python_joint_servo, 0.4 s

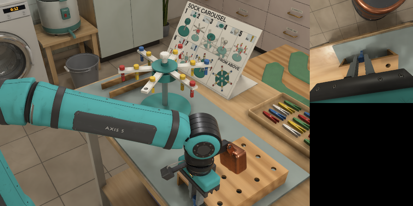R joints 16 -9 116 0 73 -33, 532 -131 75, 0 0 -100, -30 96 0, 18. Camera 297 -625 807, 20 77 -61, 96 -27 -3
arm.servo_j([0.271, -0.162, 2.025, -0.002, 1.278, -0.570])
arm.gripper.move(0.018)

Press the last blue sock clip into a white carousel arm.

arm.servo_j([0.268, -0.194, 2.022, -0.008, 1.324, -0.565])
arm.gripper.move(0.000)
